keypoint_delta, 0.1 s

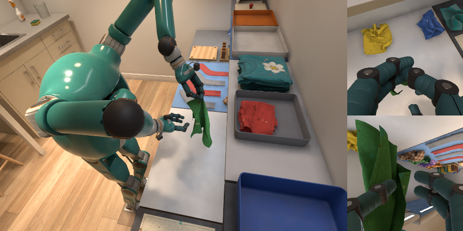R -2 666 609, 69 49 53, -61 0 79, 24, tips 0 -21 145, 12 20 146, -12 20 146. L 68 519 610, 49 78 -38, -60 0 -80, 0, tips 0 0 143, 12 3 145, -12 -2 146. Base. Camera 877, -5 71 70, 100 7 0

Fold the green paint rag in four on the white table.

R500500500503500496497500503t500500500i500500500m500500500 Lt500477485i500519488m500522488 B500500500
